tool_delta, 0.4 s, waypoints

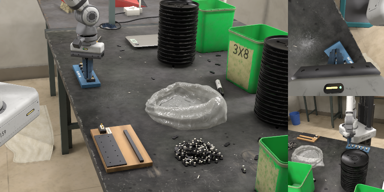R -185 581 1438, 0 100 0, -98 0 19, 4. Camera 1385, 1 42 91, 100 -3 0

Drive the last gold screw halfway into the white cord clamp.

R499502502500500546497
